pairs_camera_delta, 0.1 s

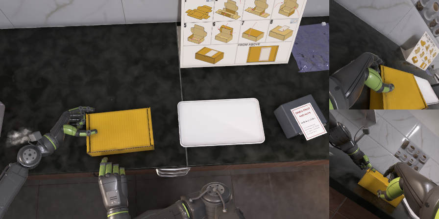R -177 186 893, -17 -43 89, -15 -88 -45, 30, tips 14 16 124, 15 78 125, 6 44 74, -10 40 66, -21 39 60. L -246 38 969, 94 -5 34, 22 85 -47, 47, tips 18 -4 124, 15 -89 126, 6 -44 74, -9 -41 66, -22 -40 59. Base. Camera 1842, 1 -33 -94

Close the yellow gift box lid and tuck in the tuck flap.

R: position x=+4 y=-6 z=-3 rotation rx=+0.4 ry=+0.2 rz=+0.5 grip=-4 thumb thumb_x=+0 thumb_y=+4 thumb_z=+0 index index_x=+0 index_y=-5 index_z=+0 middle middle_x=+0 middle_y=+0 middle_z=+0 ring ring_x=+0 ring_y=+0 ring_z=+0 little little_x=+0 little_y=+0 little_z=+0 | L: position x=+1 y=+3 z=+4 rotation rx=-0.5 ry=-0.4 rz=+0.1 grip=-1 thumb thumb_x=-17 thumb_y=+0 thumb_z=-2 index index_x=+0 index_y=+1 index_z=-1 middle middle_x=+0 middle_y=+0 middle_z=+0 ring ring_x=+0 ring_y=+0 ring_z=+0 little little_x=+0 little_y=+0 little_z=+0 | base forward=+0 left=+0 turn_left=+0.0
